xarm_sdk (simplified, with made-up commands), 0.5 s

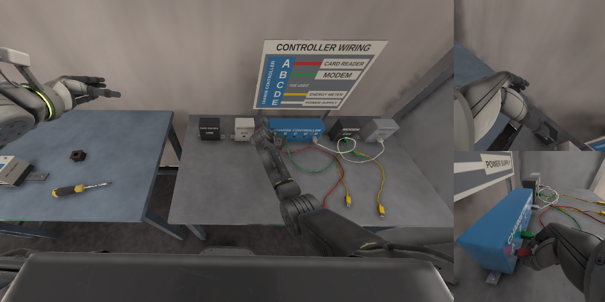R 626 -226 48, 62 -3 -78, -13 -99 -7, 4, tips 13 27 104, 13 50 106, 5 38 53, -9 36 47, -18 35 43. L 467 294 432, 62 -64 -45, -67 -73 11, 81, tips 13 10 103, 18 -89 104, 3 -89 105, -11 -90 102, -24 -88 86. Base. Camera 124 3 664, 57 1 -82, 2 -100 0
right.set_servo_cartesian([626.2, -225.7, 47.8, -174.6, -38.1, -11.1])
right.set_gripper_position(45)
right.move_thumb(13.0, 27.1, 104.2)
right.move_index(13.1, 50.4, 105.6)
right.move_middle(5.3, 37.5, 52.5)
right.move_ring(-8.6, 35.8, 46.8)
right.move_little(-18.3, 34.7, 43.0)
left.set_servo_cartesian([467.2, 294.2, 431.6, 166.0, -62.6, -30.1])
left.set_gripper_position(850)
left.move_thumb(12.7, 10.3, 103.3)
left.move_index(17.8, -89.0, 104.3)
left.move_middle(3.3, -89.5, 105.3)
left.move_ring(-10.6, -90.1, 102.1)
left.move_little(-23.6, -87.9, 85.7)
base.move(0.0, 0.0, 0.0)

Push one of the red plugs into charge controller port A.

right.set_servo_cartesian([632.7, -225.1, 47.4, -172.3, -38.0, -14.4])
right.set_gripper_position(0)
right.move_thumb(17.2, 51.1, 94.1)
right.move_index(18.0, 24.7, 93.6)
right.move_middle(5.1, 37.5, 53.3)
right.move_ring(-9.0, 35.2, 47.2)
right.move_little(-17.9, 34.7, 43.5)
left.set_servo_cartesian([467.5, 294.3, 431.4, 166.1, -62.5, -30.2])
base.move(0.1, 0.0, 0.0)
